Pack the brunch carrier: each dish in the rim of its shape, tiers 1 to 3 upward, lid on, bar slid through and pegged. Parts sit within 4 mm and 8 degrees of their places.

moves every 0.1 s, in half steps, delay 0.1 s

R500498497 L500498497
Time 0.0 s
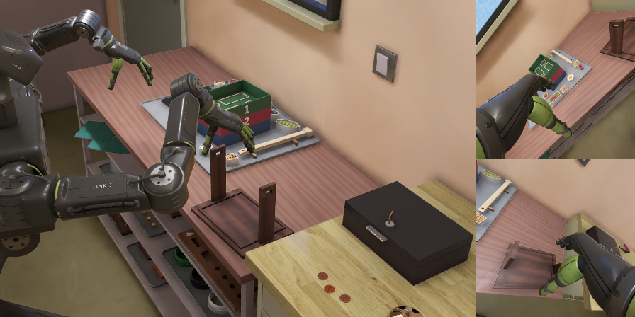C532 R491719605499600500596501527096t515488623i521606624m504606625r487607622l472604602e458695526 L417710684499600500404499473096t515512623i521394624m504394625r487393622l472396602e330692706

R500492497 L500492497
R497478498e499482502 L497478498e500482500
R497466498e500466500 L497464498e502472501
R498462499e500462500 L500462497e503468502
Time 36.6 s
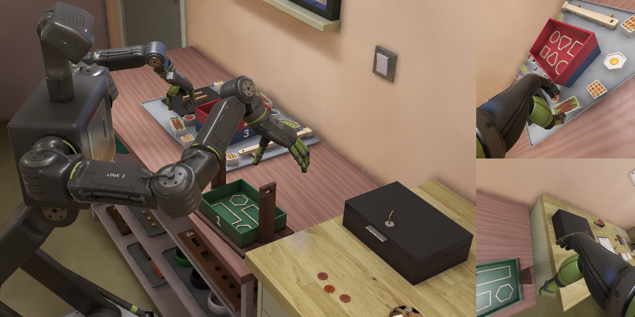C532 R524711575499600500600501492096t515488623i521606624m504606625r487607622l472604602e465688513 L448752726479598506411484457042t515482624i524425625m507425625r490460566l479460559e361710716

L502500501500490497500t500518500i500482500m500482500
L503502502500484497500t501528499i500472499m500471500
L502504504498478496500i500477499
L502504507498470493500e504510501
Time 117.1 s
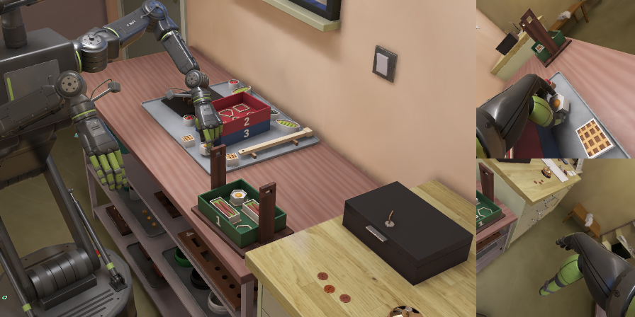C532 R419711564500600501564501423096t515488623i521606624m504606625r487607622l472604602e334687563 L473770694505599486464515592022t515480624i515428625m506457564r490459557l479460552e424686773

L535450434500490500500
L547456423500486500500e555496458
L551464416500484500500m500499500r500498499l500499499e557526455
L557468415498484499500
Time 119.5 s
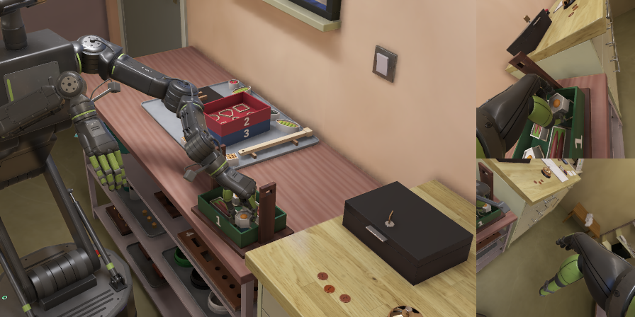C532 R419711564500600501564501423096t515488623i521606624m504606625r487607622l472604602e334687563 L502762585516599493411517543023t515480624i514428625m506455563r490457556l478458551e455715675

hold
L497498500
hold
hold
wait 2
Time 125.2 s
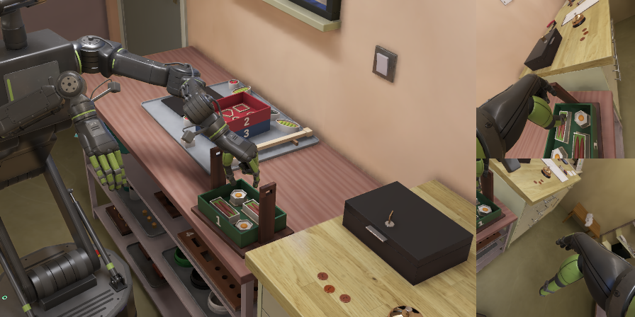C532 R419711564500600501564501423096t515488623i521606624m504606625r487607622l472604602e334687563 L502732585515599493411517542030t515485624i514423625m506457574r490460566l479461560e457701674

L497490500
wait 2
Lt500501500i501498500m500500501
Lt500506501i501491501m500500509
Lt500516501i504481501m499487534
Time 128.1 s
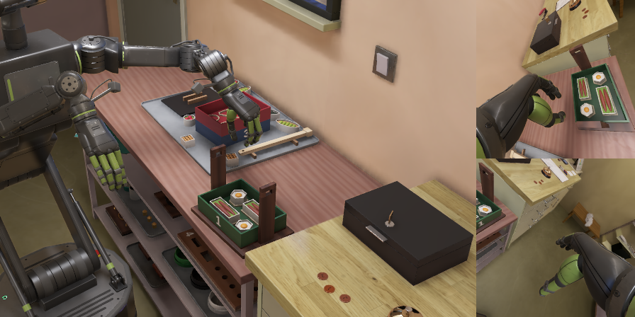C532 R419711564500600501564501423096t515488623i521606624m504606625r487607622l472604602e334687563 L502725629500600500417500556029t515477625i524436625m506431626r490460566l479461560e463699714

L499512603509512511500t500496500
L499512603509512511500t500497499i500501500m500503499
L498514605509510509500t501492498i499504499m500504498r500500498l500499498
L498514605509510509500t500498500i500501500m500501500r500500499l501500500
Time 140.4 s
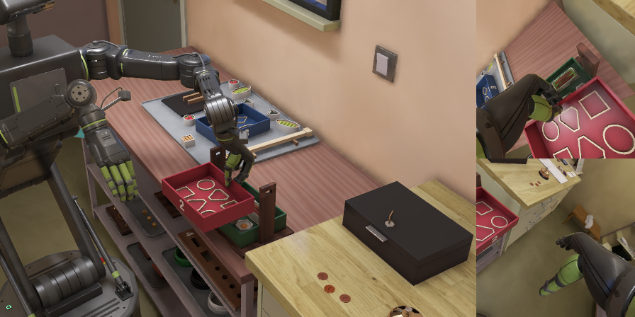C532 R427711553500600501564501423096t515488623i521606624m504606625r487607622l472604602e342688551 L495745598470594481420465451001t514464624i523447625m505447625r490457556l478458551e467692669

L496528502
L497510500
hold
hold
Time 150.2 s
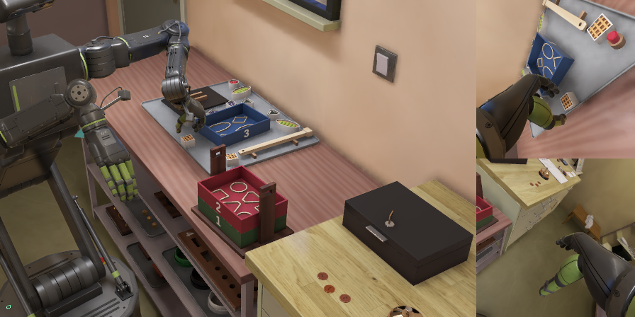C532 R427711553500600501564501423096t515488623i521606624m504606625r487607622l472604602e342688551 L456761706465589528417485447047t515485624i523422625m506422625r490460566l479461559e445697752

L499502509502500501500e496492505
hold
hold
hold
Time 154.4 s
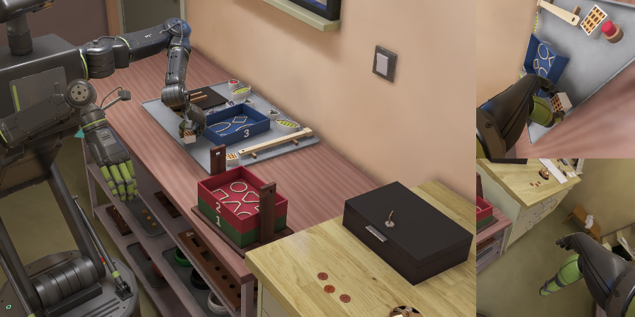C532 R427711553500600501564501423096t515488623i521606624m504606625r487607622l472604602e342688551 L457766706468589532413486452033t515477624i523429626m506428625r491459557l479459552e446695751

L518460459499532502500
L519466454499534502500r500498499
L520468453500534500500
L520468453500534500500
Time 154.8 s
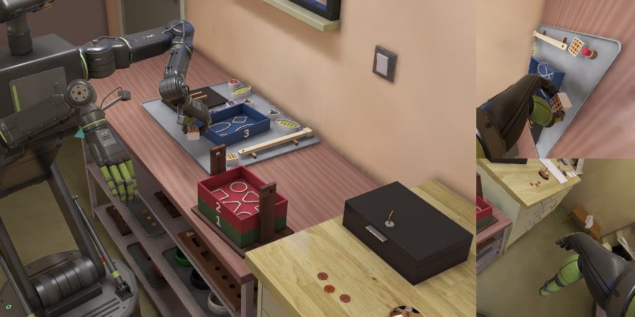C532 R427711553500600501564501423096t515488623i521606624m504606625r487607622l472604602e342688551 L462758697475589538405484474033t515477624i523429626m506428625r490458556l478458551e450695747

L520468453500536500500
L520468453500536500500
L519468454500536500500
L519468454500536500500
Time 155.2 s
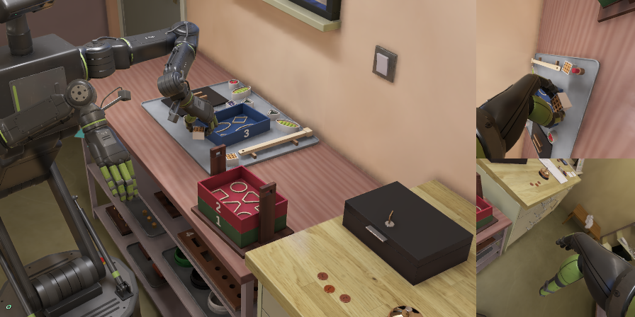C532 R427711553500600501564501423096t515488623i521606624m504606625r487607622l472604602e342688551 L468751686486589544401484501033t515477624i523429626m506428625r490457556l478458551e454694742

L520466453500534500500
L520466453499534502500
L519468454499536502500
L519468454500536500500
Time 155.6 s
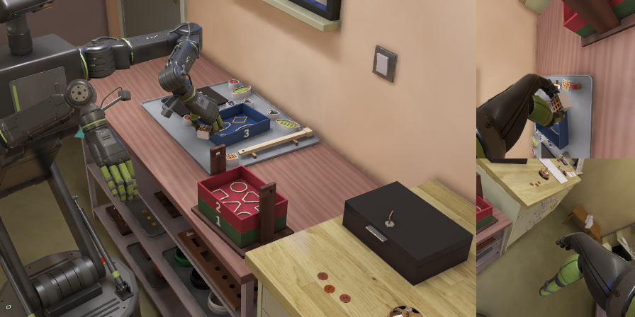C532 R427711553500600501564501423096t515488623i521606624m504606625r487607622l472604602e342688551 L473745676497589546406483528033t515477624i523429626m506428625r490457556l478458551e458693737

L520468455500536500500
L519468454500536500500
L517468456500534500500
L517468456500534500500e506486485
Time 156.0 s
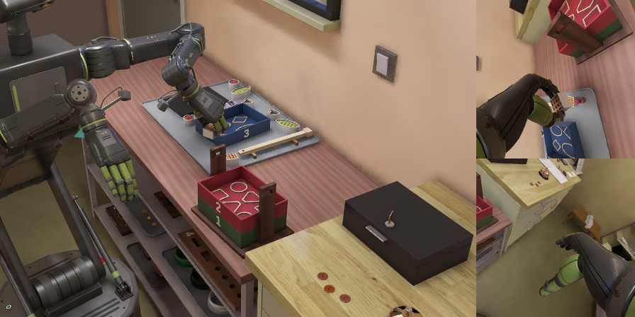C532 R427711553500600501564501423096t515488623i521606624m504606625r487607622l472604602e342688551 L479738665509589545417482553033t515477624i523429626m506428625r490457556l478458551e460691733

L520468455500536500500e507486488
L520466455500536500500e507488488
L519468454500536500500
L519468454500534500500
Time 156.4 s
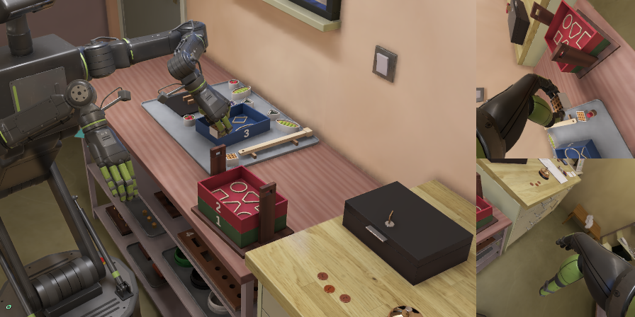C532 R427711553500600501564501423096t515488623i521606624m504606625r487607622l472604602e342688551 L484732655521589542434481573033t515477624i523429626m506428625r490457556l478458551e462689729

L519468457500534500500
L519466457500536500500
L519466457500536500500
L519468457500536500500
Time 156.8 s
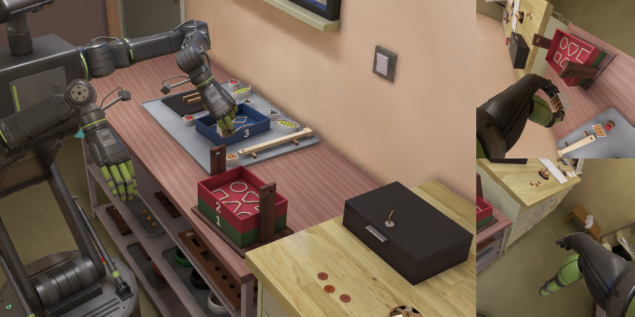C532 R427711553500600501564501423096t515488623i521606624m504606625r487607622l472604602e342688551 L490725645531589535456481588033t515477624i523429626m506428625r490457556l478458551e464686725

L520472455500536500500
L520476455500534500500
L519486457498534499500
L519498457500536497500e506492478
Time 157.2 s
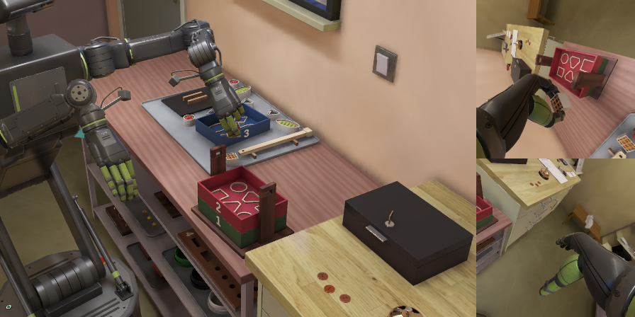C532 R427711553500600501564501423096t515488623i521606624m504606625r487607622l472604602e342688551 L495720634538589526481480596033t515477624i523429626m506428625r490457556l478458551e466684720

L521508458501536498500
L522516456500536500500
L521526458500536500500
L519528457501536498500
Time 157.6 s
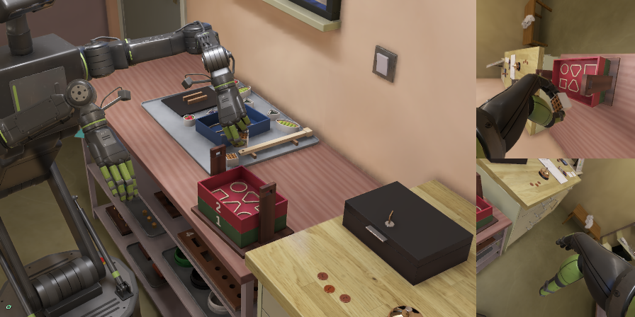C532 R427711553500600501564501423096t515488623i521606624m504606625r487607622l472604602e342688551 L501724624544589514508480598033t515477624i523429626m506428625r490457556l478458551e468684714

L519528457501536498500
L521528458500536500500
L522528456498536499500
L522528456500536497500
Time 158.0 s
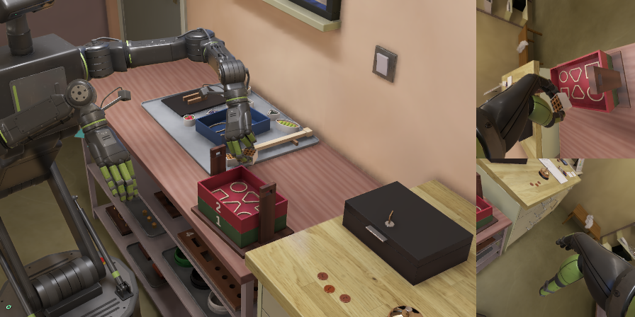C532 R427711553500600501564501423096t515488623i521606624m504606625r487607622l472604602e342688551 L506731615546589503534479592033t515477624i523429626m506428625r490457556l478458551e469686706

L521530458501536498500
L521528458501536498500
L522528456500536497500
L522530456500534497500
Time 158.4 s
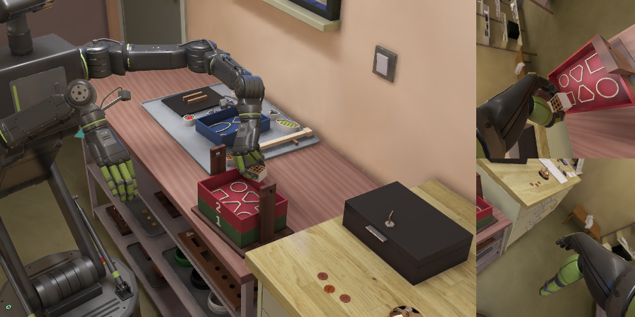C532 R427711553500600501564501423096t515488623i521606624m504606625r487607622l472604602e342688551 L512738604546588490557479579033t515477624i523429626m506428625r490457556l478458551e471690693

L520534463501532498500
L515540469501526498500
L508540479498518499500
L504538488498512499500
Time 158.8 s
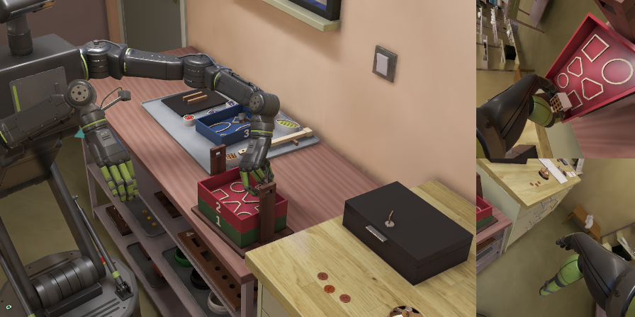C532 R427711553500600501564501423096t515488623i521606624m504606625r487607622l472604602e342688551 L516747596543588481573478565033t515477624i523429626m506428625r490457556l478458551e469695678

L502528497
L498514499
L497504500501500498500
hold
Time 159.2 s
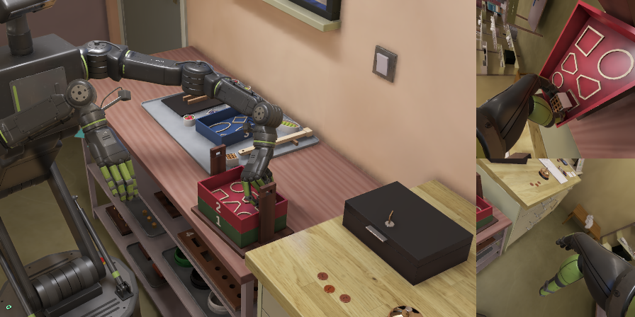C532 R427711553500600501564501423096t515488623i521606624m504606625r487607622l472604602e342687551 L517752595543588479575478562033t515477624i523429626m506428625r490457556l478458551e468699673

hold
hold
L496496502
hold
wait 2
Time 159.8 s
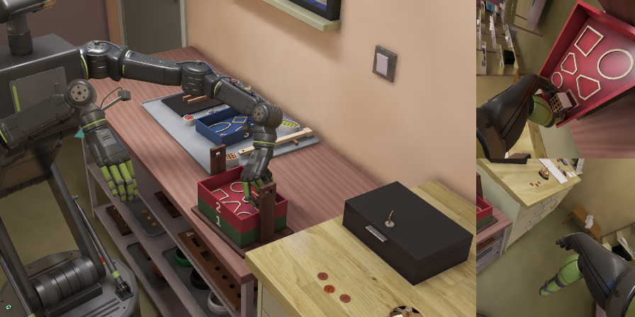C532 R427711553500600501564501423096t515488623i521606624m504606625r487607622l472604602e342687551 L517753595543588479575477562033t515477624i523429626m506428625r490457556l478458551e468699673

Lt500487497i499509498m500507498
L497498500
L496502502502500501500
L494506501
L494508501502500501500e498500486
L494508501e499498487
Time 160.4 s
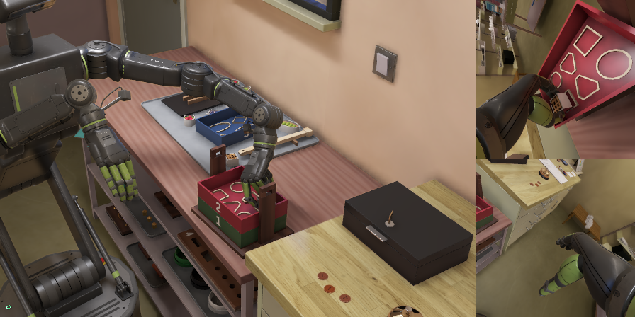C532 R427711553500600501564501423096t515488623i521606624m504606625r487607622l472604602e342688551 L517754595542588480576478561033t514477624i523429625m506429625r490457556l478458551e468699672

L497506500
L496506502
L496504502
L496502502
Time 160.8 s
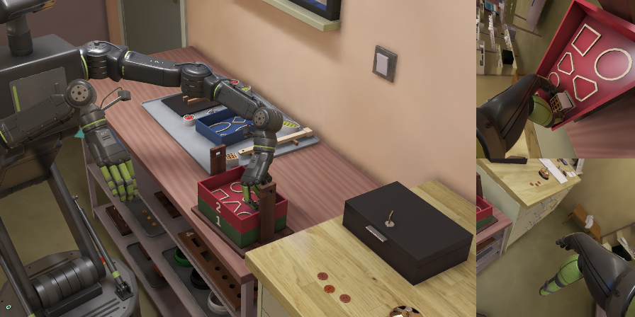C532 R427711553500600501564501423096t515488623i521606624m504606625r487607622l472604602e342688551 L517756595542589480576478561033t514477624i523429625m506429625r490457556l478458551e467699671

hold
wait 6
Lt501492499i500504499m500504499
Lt500499500i500501500m500501500
Lt500502500i500498500m500498500
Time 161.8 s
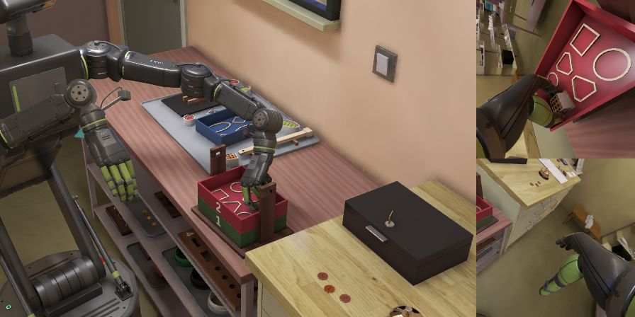C532 R427711553500600501564501423096t515488623i521606624m504606625r487607622l472604602e342688551 L517757595542589480576478561033t514477624i523429625m506429625r490457556l478458551e467700672

Lt500504500i500496500m500496500
Li500496500m500495500
Li500497500m500497500
L496498499i500498500r500501502l500501501
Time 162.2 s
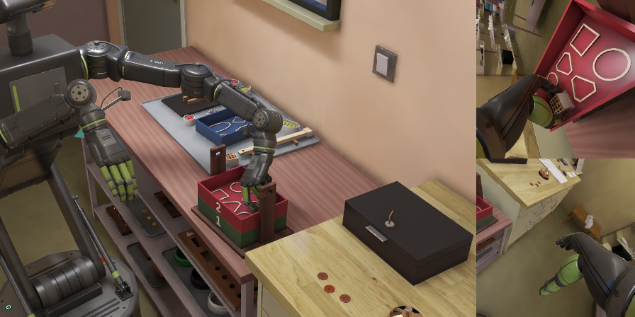C532 R427711553500600501564501423096t515488623i521606624m504606625r487607622l472604602e342688551 L517757595542589481576478561040t514481624i523426625m506425625r490457556l478458551e467700672

Lr500502504l501502503
L496494502t501501500r500503505l501502506
L496486502r500501506
L496474502
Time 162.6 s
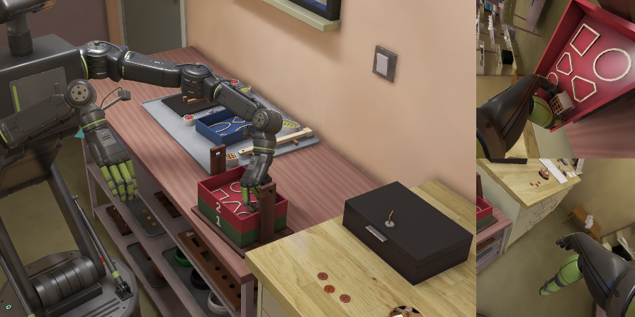C532 R427711553500600501564501423096t515488623i521606624m504606625r487607622l472604602e342688551 L517757595542589481576478561043t514482624i523424625m506424625r490459559l479460554e467700672

L497456500r500499503l500500502
L497450500r500500502l500500502
L496458499r500500502
L494472501
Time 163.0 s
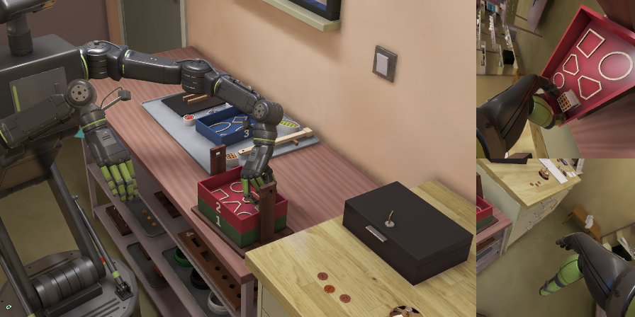C532 R427711553500600501564501423096t515488623i521606624m504606625r487607622l472604602e342688551 L517749595542589480576478562043t515483624i523424625m506424625r490459564l479461558e468696672

L496486502r500501501
Lr500501501
hold
hold
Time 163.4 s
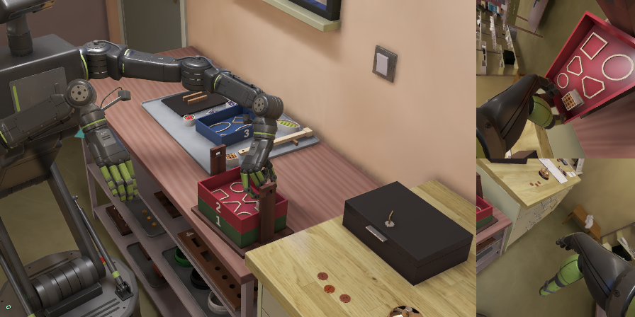C532 R427711553500600501564501423096t515488623i521606624m504606625r487607622l472604602e342688551 L517746595542589480576478561043t515483624i523424625m506424625r490460566l479461559e468695672

L496486499
L496472499
L497458500
L496454502
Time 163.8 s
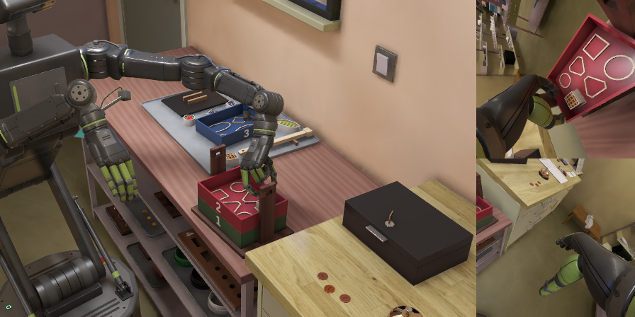C532 R427711553500600501564501423096t515488623i521606624m504606625r487607622l472604602e342688551 L517742595542589481576478562043t515483624i523424625m506424625r490460566l479461559e468694672

L494458501
L496468502
L497480500
hold
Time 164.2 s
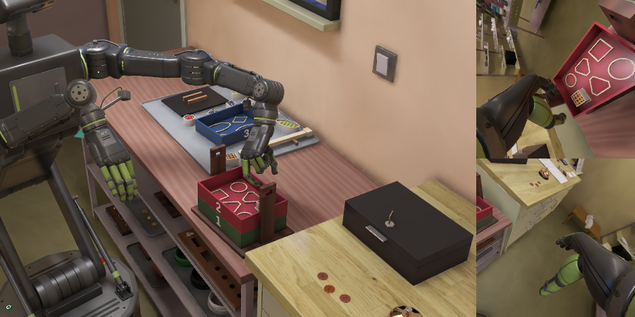C532 R427711553500600501564501423096t515488623i521606624m504606625r487607622l472604602e342688551 L517735595542589480576478562043t515483624i523424625m506424625r490460566l479461559e468690672

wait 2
Lt500501500i500498500
Lt500507501i499491501m499509497
Lt500517501i496481501m499525480
Lt500525500i494478500m499531459
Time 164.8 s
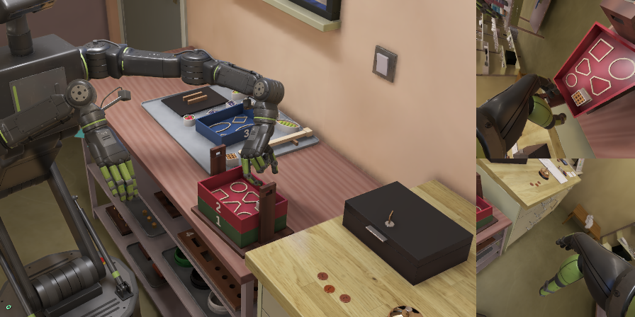C532 R427711553500600501564501423096t515488623i521606624m504606625r487607622l472604602e342688551 L517734595542589481576478562045t515484625i523421626m506426624r490460566l479461559e468690672

Lt500522498i494482498m500521460
Lt500514497i498488497m500508471
Li497495498m501501488
Li498497499m501501494
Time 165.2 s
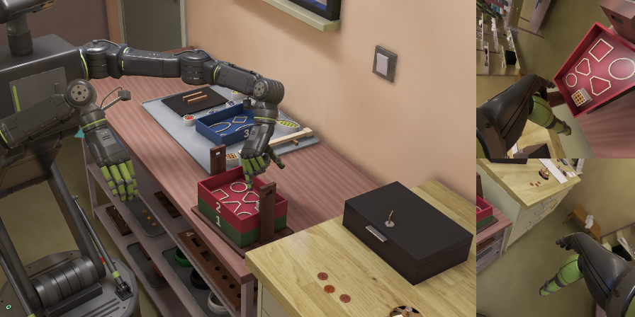C532 R427711553500600501564501423096t515488623i521606624m504606625r487607622l472604602e342688551 L517735595542589481576478562068t515510624i517397625m505456581r490460566l479461559e468690672

Lm501500497
Lt500501500
Lm500500499
hold
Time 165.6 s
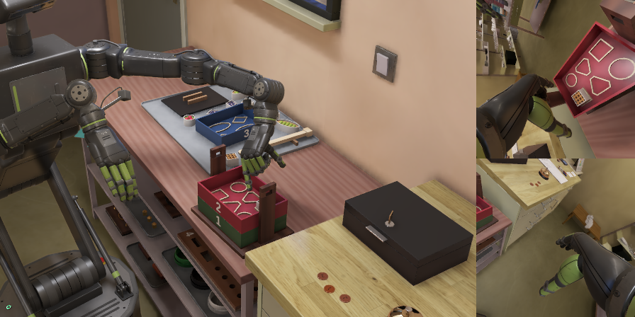C532 R427711553500600501564501423096t515488623i521606624m504606625r487607622l472604602e342688551 L517735595542589481576478562072t515512623i515395624m506456575r490460566l479461559e468690672

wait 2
L492494511500498503500t500483502i500511502
L487490525500494503500e509492536
L480484545501490506500t500485501i500514501
L472480566503486510500t500490500i500511500
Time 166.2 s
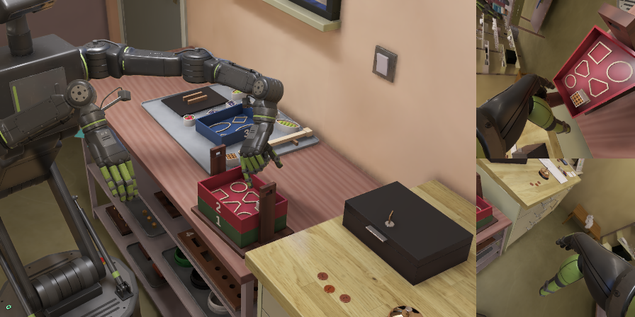C532 R427711553500600501564501423096t515488623i521606624m504606625r487607622l472604602e342688551 L516734597541589482575479563055t515501625i515403626m506456574r490460566l479461559e469689676

L466478581505482511500t500490500i500510500
L461476591505480514500t500494500i500510500
L459474594504480515500t500496500i500504500
L459472594504480515500t500498500i500504500e488494595
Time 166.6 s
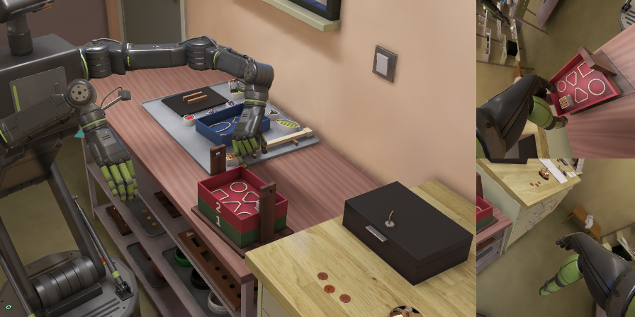C532 R427711554500600501564501423096t515488623i521606624m504606625r487607622l472604602e342688551 L509730615536593489567483572037t515489625i515416626m506456574r490460566l479461559e471688697

L460474592504480515500t500496500i500503500m500500499e484494587
L462480593503478517500t500499500i500501500m499500500e479500584
L461488595503478517500t500497499i500505499m500500499
L461498595503480517500t500501500i499499500m500500501
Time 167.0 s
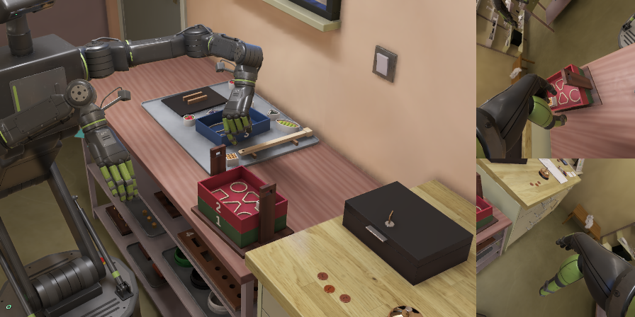C532 R427711553500600501564501423096t515488623i521606624m504606625r487607622l472604602e342688551 L500725635526596496556489582032t515486625i515420626m506456574r490460566l479461559e467688718

L463512595502482514500
L465524593502482514500i500497500
L463530592501480516500
L462532589499480514500
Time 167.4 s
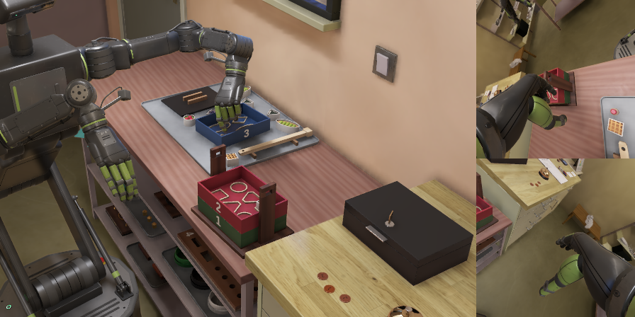C532 R427711553500600501564501423096t515488623i521606624m504606625r487607622l472604602e342688551 L492728657515599500544493589033t515487625i515420626m506456575r490460566l479461559e457692737

L463534592499482514500
L463534592499482514500
L463534592497482515500
L463534592497482515500e423514555
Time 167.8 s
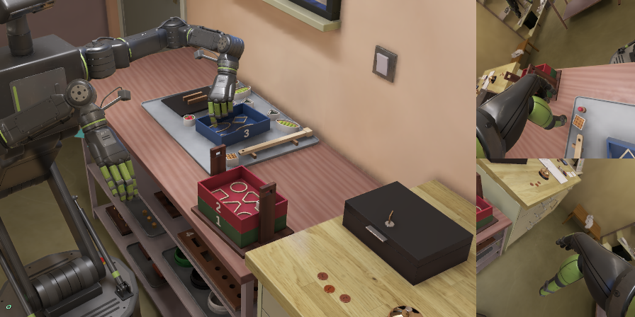C532 R427711553500600501564501423096t515488623i521606624m504606625r487607622l472604602e342688551 L483736677504600500531498595034t515487625i515419625m506456575r490460566l479461559e443695754

L463534592498482513500
L464534590498482513500
L465536593497484515500
L465534593495484514500
